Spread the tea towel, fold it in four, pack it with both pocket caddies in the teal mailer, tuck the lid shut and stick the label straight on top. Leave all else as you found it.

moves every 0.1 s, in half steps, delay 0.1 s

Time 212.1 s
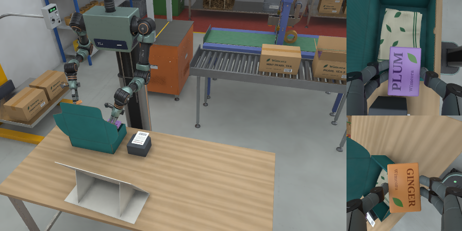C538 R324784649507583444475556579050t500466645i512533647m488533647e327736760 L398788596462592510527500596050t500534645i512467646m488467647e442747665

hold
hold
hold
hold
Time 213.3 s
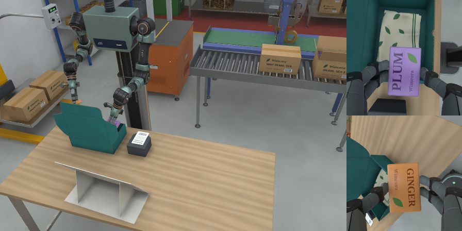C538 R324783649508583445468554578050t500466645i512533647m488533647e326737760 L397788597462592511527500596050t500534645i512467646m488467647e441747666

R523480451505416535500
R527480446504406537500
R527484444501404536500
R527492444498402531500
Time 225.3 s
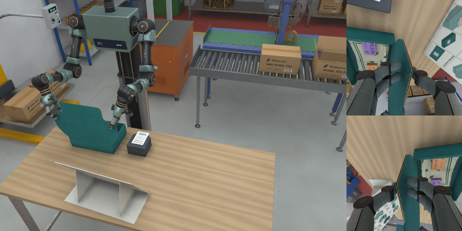C538 R318768589530589466543520588008t500486645i512511647m488511647e322741682 L405768564456589487490480402008t500514645i512489647m488489647e451740645

Rt500504500i500494500m500495500 Lt500495500i500506500m500506500
Rt500504501m500499500 Lt500494500i500505500
Rt500503498i500497498m500496498 Lt500495498i500503499m500504498
Rt500510495i500493496m500491496 Lt500489494i500506496m500509495
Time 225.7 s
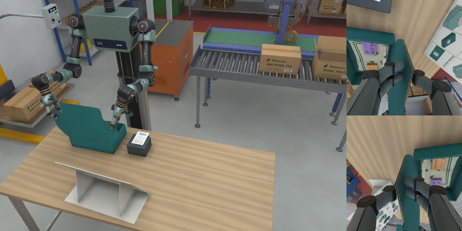C538 R318768589530589466543520588001t500489646i512507647m488508647e322741682 L406768564456589487490480402001t500511647i512494647m488492648e451740645

Rt500516491i500488493m500486493 Lt500483490i500511493m500514492
Rt500517491m500486493 Lt500482490i500512493m500515492
Ri500488494m500486493 Lt500483491i500512494m500515493
Rm500486494
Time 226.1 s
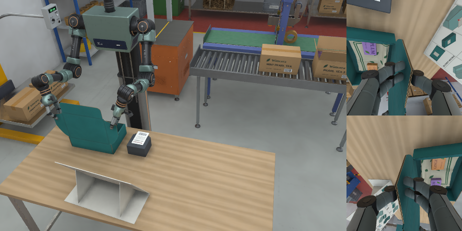C538 R318768589530589466543519588000t500490645i512505646m488507646e322741682 L405768564456589487490481402000t500509645i512495646m488493646e451740645

hold
Li500512495
L501498503498500499500
hold
R499496502
R497496501
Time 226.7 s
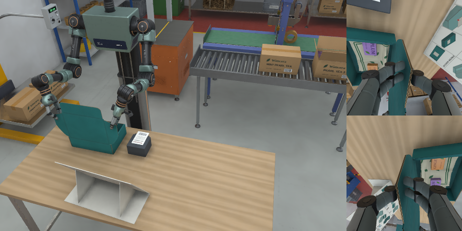C538 R318768589530589466543519588000t500490645i512505646m488506646e322741682 L405768564457589486490480403000t500509645i512495646m488493646e451740645

hold
hold
hold
R501496509503512499500 L503496505506490502500
R504496512506524494500 L503496509511478504500
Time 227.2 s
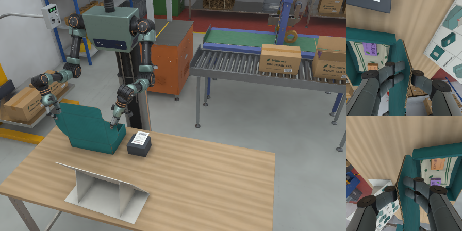C538 R317768589530589466544519588000t500490645i512505646m488507646e322741683 L405768564457589486490481402000t500509645i512495646m488493646e451740645

R505496516508532488500 L505498516515468505500
R508498520511540485500i500490495m500486493 L506498521517460506500
R510498520514544484500 L504498520519458506500
R513498519514544484500 L501498522521456507500i500509496m500517492
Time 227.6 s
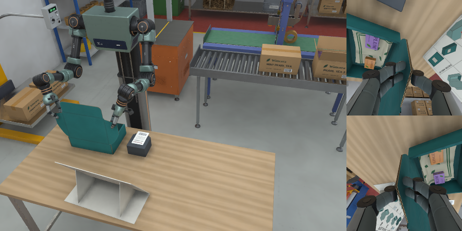C538 R318768592529589465563510577000t500490645i512504645m488508647e323742685 L406768566457589486511490401000t500509645i512496646m488492647e452742647

R513498517514544484500i500492497m500483492 L497498520523456508500
R516498516515544482500 L495500521523456508500
R517498512515544482500 L493498521521456507500
R520498511515544482500 L491498520521456507500
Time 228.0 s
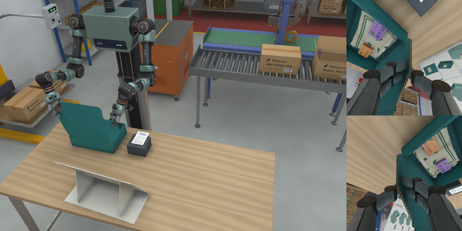C538 R321768595528589465585494553000t500491645i512503645m488508647e325744688 L406768570457589487542507410000t500509645i512497645m488492647e452743650

R520498511514544484500 L489498520521456507500
R520498509514542484500 L487498519521456507500t500484492m500519491
R521498507515544482500 L486498516523456508500
R521498505515544482500 L484500516523456508500
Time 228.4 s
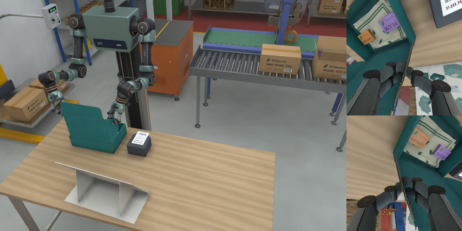C538 R325768597528590466596477518000t500491644i512504646m488508647e329745689 L403768574457589486571524434000t500509644i512496646m488492647e449745654

R522498503512542483500 L482500515521456507500
R525500502512542483500 L482500517519458506500
R528504510507540485500 L482504523514462509500
R529510520497532491500 L487512533502470511500
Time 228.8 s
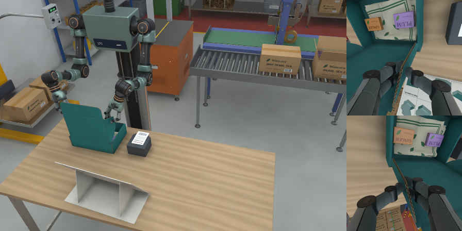C538 R330768598528589465592465485000t500492644i512505646m488508647e335746690 L400768577457589485586535463000t500508644i512495647m488492647e445746658

R530526544479518499500 L501526553483482513500t500485493i500511494
R526540566462506506500t500514493i500489494 L512542570466494514500
R524552573454500512500 L519554574456500513500t500487494i500514493
R521562568453498514500 L517562567453500514500
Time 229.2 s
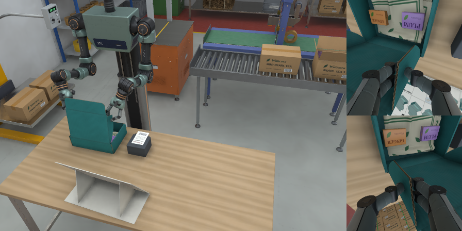C538 R335773607523581446590462481000t500493643i512506647m488507646e346751715 L400773588451580467586539467000t500507644i512493647m488493647e449751685

R519570557453498514500 L514570558453500514500
R516572547455498514500t500513494i500487493m500484492 L514572547453502514500
R510570539458496518500 L513572538455504508500
R503560528464496519500 L513562525461506504500
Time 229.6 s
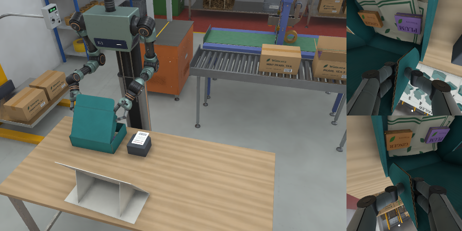C538 R339785618517563424594466493000t500493643i512507647m488507646e352747737 L403785599444562445582534455000t500507644i512493647m488493647e456747707

R500548519473496516500 L509548516470504501500
R498536512484496511500 L508536509479504499500t500488495i500515492m500517491
R498520506492498506500 L503520503488502498500
hold
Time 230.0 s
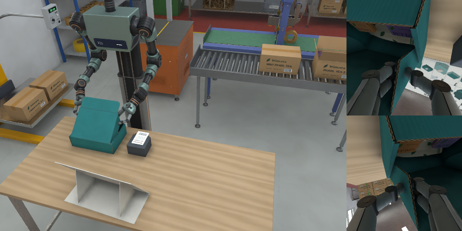C538 R339795622513546412597477503000t500493643i512506647m488507646e353744746 L405795603441545433580524445000t500508644i512493647m488493647e460745715

L501504498
hold
hold
Rt500509496i500490495m500487494
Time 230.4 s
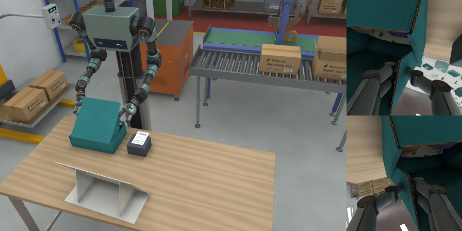C538 R339795623513546412597477503000t500492643i512506647m488507646e353744746 L405795603441545433581523445000t500508644i512494647m488493647e460744715

Rt500503499i500496498m500496498
Rt500499500i500501500m500501500
Rt500498500i500502500m500502500
Rt500497500i500503500m500503500
Rt500496500i500504500m500504500
Rt500486501i500514500m500512500
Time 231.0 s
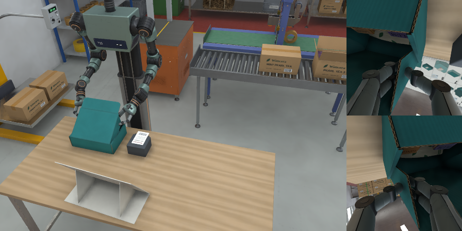C538 R339795623513546412597477503003t500489644i512509647m488510646e353744746 L405795603441545433581522445000t500508644i512494647m488493647e460745715

Rt500485502
Rt500491501 Lt500488495i500515491m500518491
Rt500498501
hold
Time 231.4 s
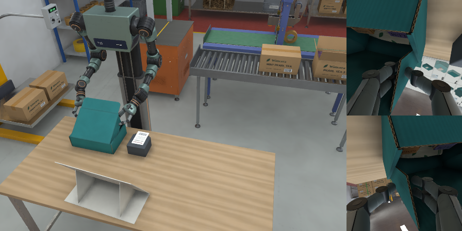C538 R339795622513546412597477503028t500476645i512521647m488521647e353744746 L405795603441545433580522445000t500508644i512494647m488493647e460745715

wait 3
R501498503
R506488519
R511478535
R513472544499498502500
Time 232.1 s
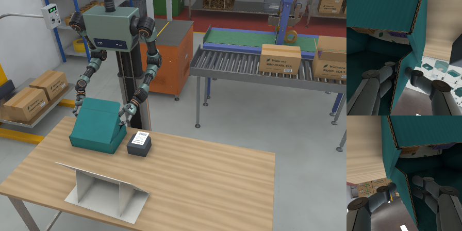C538 R339794624513546412597477503028t500477645i512522647m488522647e353743748 L405795603441545433581522445000t500508644i512494647m488493647e460744715

R507470547
R482476542
R454480542501500498500
R440474545504502489500
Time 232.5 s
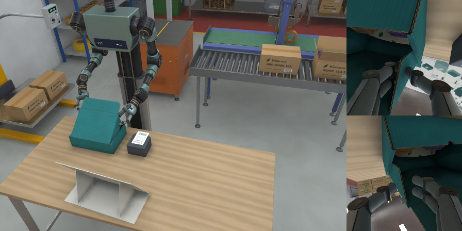C538 R338788635514546412597478503028t500477645i512522647m488522647e348738760 L406795603441545433580522445000t500508644i512494647m488493647e460745715

R445462551507506473500
R476450545513510454500
R506440538519512439500
R528436535522514427500
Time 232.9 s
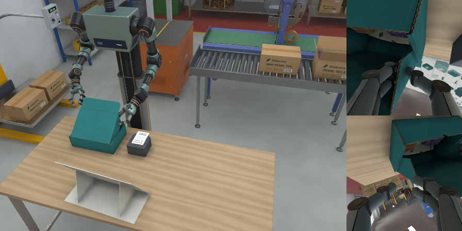C538 R330781644520548415591460498028t500477645i512522647m488522647e328730769 L405795603442545432581522445000t500508644i512494647m488493647e460745715

R539432534524516422500
R553438524527516419500 Lt500489495i500516491m500518490
R571452509527516419500
R579472491522514427500 L500502500
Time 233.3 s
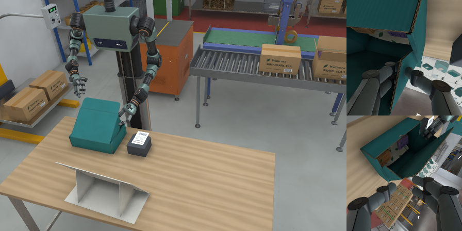C538 R338767651538547420555419478028t500477645i512522647m488522647e309719774 L405795603442545432581522445000t500508644i512494647m488493646e460745715

R574492474516510446500
R570502467513508456500
R565508463515508456500
R561512462515508455500
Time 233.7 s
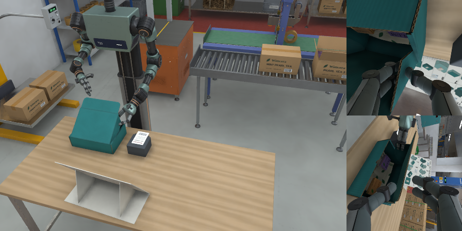C538 R355764647550538422513408463028t500477645i512522647m488522647e336730770 L405795603442545433581522445000t500508644i512495646m488493646e460745715

R548514463512506464500
R532514467507502479500
R515516469
R502520469
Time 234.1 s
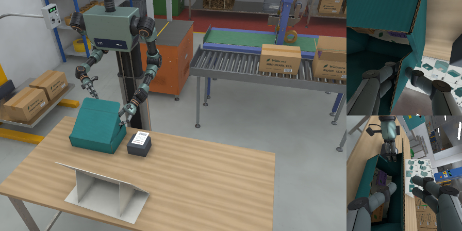C538 R366767639555531423487412455028t500477645i512522647m488522647e358738757 L405795603442545433581522445000t500508644i512495646m488493646e460745715

R493520470500500500500
R491520470
R492514478
R497506491
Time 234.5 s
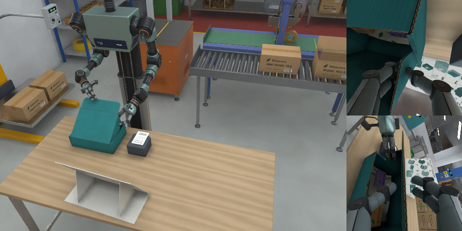C538 R365771632555531423487412455028t500477645i512522647m488522647e356741751 L405795603442545433581522445000t500508644i512495646m488493646e460745715

hold
hold
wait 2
R498500499
hold
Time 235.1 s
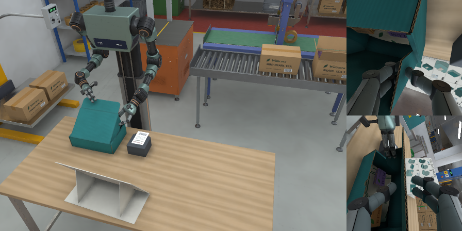C538 R365772632555531423487412455028t500477645i512522647m488522647e356741751 L405795603442545433581522445000t500508644i512495646m488493646e460745715

R501500498
hold
R500500500
Rt500501500i500498500m500499500 Lt500490496
